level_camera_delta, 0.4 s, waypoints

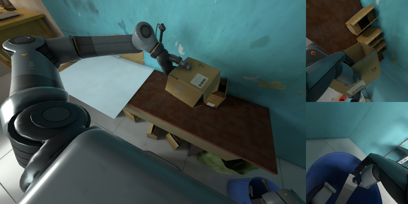R 730 859 -149, 17 98 -7, 94 -18 -28, 0, tips 16 39 123, 24 55 124, 6 55 124, -13 50 121. L 148 282 365, 90 2 -43, -4 -99 -13, 0, tips 17 -41 123, 24 -54 124, 6 -53 124, -13 -50 121. Camera 1137, 0 82 57, 100 0 0

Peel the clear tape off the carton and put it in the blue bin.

R500500500500500500527t501484500i501515500m500514500r499516500 L500500500t506472487i499517492m500506497r500503499
